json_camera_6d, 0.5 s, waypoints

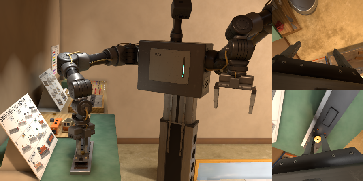R -243 271 1256, -4 98 21, 68 -13 73, 23. L 351 61 1016, -4 98 21, 89 13 -44, 110. Base. Camera 605, 4 -98 -21
{"right": {"position": [-0.243, 0.271, 1.256], "rotation": [-0.736, -0.169, 0.655, 0.675, -0.129, 0.726], "gripper": 0.023}, "left": {"position": [0.351, 0.061, 1.016], "rotation": [0.453, -0.166, 0.876, 0.890, 0.131, -0.436], "gripper": 0.110}, "base": [0.000, 0.000, 0.000]}

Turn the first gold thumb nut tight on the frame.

{"right": {"position": [-0.242, 0.272, 1.255], "rotation": [0.022, -0.213, 0.977, 0.999, 0.042, -0.013], "gripper": 0.014}, "left": {"position": [0.351, 0.061, 1.015], "rotation": [0.453, -0.167, 0.876, 0.890, 0.131, -0.436], "gripper": 0.110}, "base": [0.000, 0.000, 0.001]}
